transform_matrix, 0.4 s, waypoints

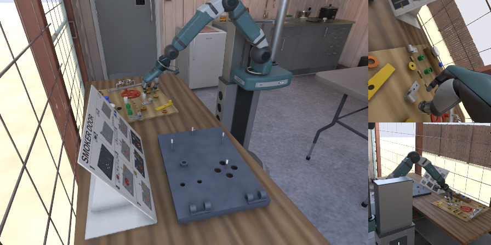R 10 -619 79, -27 -8 -96, 27 -96 0, 17, tips 15 25 124, 15 69 126, 7 44 74. Base. Camera 1130 -774 581, -81 25 -53, 29 96 1
matrix: 0.924 0.271 -0.268 0.010 0.259 -0.963 -0.080 -0.619 -0.280 0.005 -0.960 0.079; gripper: 0.017; thumb: 0.015 0.025 0.124; index: 0.015 0.069 0.126; middle: 0.007 0.044 0.074
base: 0.000 0.000 0.000

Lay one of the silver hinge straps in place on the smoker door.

matrix: 0.922 0.279 -0.268 0.015 0.267 -0.960 -0.082 -0.617 -0.280 0.004 -0.960 0.028; thumb: 0.015 0.024 0.124
